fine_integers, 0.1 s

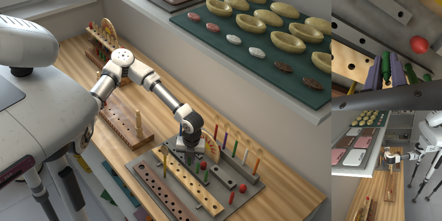R 593 -237 57, 0 -1 -100, 54 -84 0, 14. Base. Camera -81 -675 1101, 55 47 -69, 65 -76 0
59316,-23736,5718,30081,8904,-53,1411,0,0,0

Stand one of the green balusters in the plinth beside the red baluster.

59316,-23736,6719,30076,8903,-59,11,-16,3,0
